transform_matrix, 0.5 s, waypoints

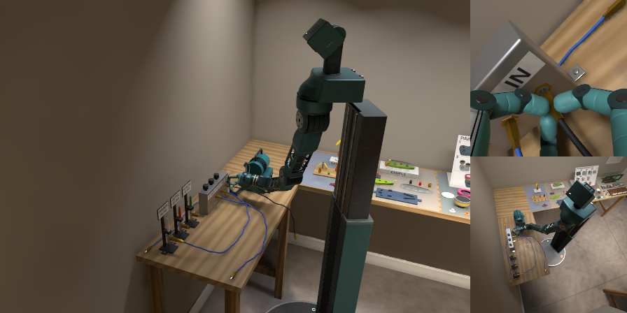R 384 -439 903, 73 -45 -52, -59 -2 -81, 9, tips 0 -8 135, 13 8 136, -13 7 136. Base. Camera 418 1358 1930, -3 -90 -43, -100 3 1
matrix: -0.352 -0.587 0.729 0.384 -0.894 -0.018 -0.447 -0.439 0.276 -0.809 -0.519 0.903; gripper: 0.009; thumb: 0.000 -0.008 0.135; index: 0.013 0.008 0.136; middle: -0.013 0.007 0.136
base: 0.000 0.000 0.000

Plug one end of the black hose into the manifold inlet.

matrix: -0.352 -0.588 0.729 0.398 -0.894 -0.018 -0.447 -0.445 0.276 -0.809 -0.519 0.904; gripper: 0.014; thumb: 0.000 0.008 0.124; index: -0.018 -0.006 0.100; middle: 0.018 -0.007 0.099
